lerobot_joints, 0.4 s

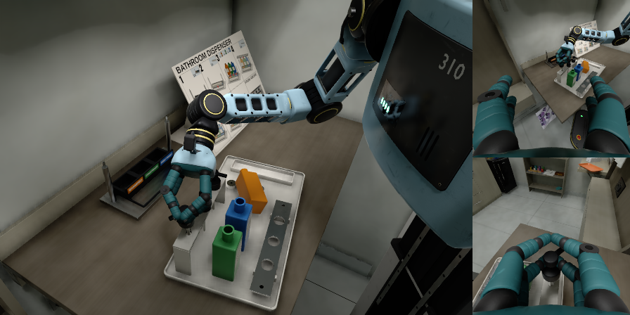R joints -1 30 -16 113 77 -65 31, 419 -63 1052, 20 84 -51, 98 -21 3, 0, tips 19 -6 131, 19 7 130, -19 6 130, -19 -7 130. L joints -27 33 51 130 -63 91 -149, 326 284 1237, 37 -85 -37, -93 -37 -8, 112, tips 19 66 131, 19 -66 131, -19 -66 131, -19 66 131. Torso joints 879. Base. Camera 374 332 1506, -9 -77 -63, -100 7 5
{"right_j1.pos": -0.5, "right_j2.pos": 29.7, "right_j3.pos": -16.1, "right_j4.pos": 113.4, "right_j5.pos": 76.7, "right_j6.pos": -65.3, "right_j7.pos": 30.8, "right_grip.pos": 0, "right_thumb_x.pos": 18.6, "right_thumb_y.pos": -6.5, "right_thumb_z.pos": 130.6, "right_index_x.pos": 18.6, "right_index_y.pos": 6.6, "right_index_z.pos": 130.2, "right_middle_x.pos": -18.6, "right_middle_y.pos": 5.9, "right_middle_z.pos": 130.4, "right_ring_x.pos": -18.6, "right_ring_y.pos": -6.9, "right_ring_z.pos": 130.3, "left_j1.pos": -27.5, "left_j2.pos": 33.4, "left_j3.pos": 51.0, "left_j4.pos": 130.3, "left_j5.pos": -62.8, "left_j6.pos": 90.6, "left_j7.pos": -149.1, "left_grip.pos": 100, "left_thumb_x.pos": 18.6, "left_thumb_y.pos": 66.1, "left_thumb_z.pos": 131.0, "left_index_x.pos": 18.6, "left_index_y.pos": -66.1, "left_index_z.pos": 131.0, "left_middle_x.pos": -18.6, "left_middle_y.pos": -66.1, "left_middle_z.pos": 131.0, "left_ring_x.pos": -18.6, "left_ring_y.pos": 66.2, "left_ring_z.pos": 131.0, "t1.pos": 878.6, "forward.pos": 0.0, "left.pos": 0.0, "turn_left.pos": 0.0}

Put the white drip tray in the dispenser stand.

{"right_j1.pos": -1.9, "right_j2.pos": 30.8, "right_j3.pos": -14.6, "right_j4.pos": 113.1, "right_j5.pos": 78.5, "right_j6.pos": -65.4, "right_j7.pos": 28.8, "right_grip.pos": 0, "right_thumb_x.pos": 18.6, "right_thumb_y.pos": -4.3, "right_thumb_z.pos": 129.1, "right_index_x.pos": 18.6, "right_index_y.pos": 2.5, "right_index_z.pos": 129.0, "right_middle_x.pos": -18.6, "right_middle_y.pos": 3.2, "right_middle_z.pos": 128.6, "right_ring_x.pos": -18.6, "right_ring_y.pos": -3.8, "right_ring_z.pos": 129.4, "left_j1.pos": -27.5, "left_j2.pos": 33.4, "left_j3.pos": 51.0, "left_j4.pos": 130.4, "left_j5.pos": -62.8, "left_j6.pos": 90.6, "left_j7.pos": -149.0, "left_grip.pos": 100, "left_thumb_x.pos": 18.6, "left_thumb_y.pos": 66.1, "left_thumb_z.pos": 131.0, "left_index_x.pos": 18.6, "left_index_y.pos": -66.2, "left_index_z.pos": 131.0, "left_middle_x.pos": -18.6, "left_middle_y.pos": -66.2, "left_middle_z.pos": 131.0, "left_ring_x.pos": -18.6, "left_ring_y.pos": 66.2, "left_ring_z.pos": 131.0, "t1.pos": 878.6, "forward.pos": -0.1, "left.pos": 0.0, "turn_left.pos": 0.0}
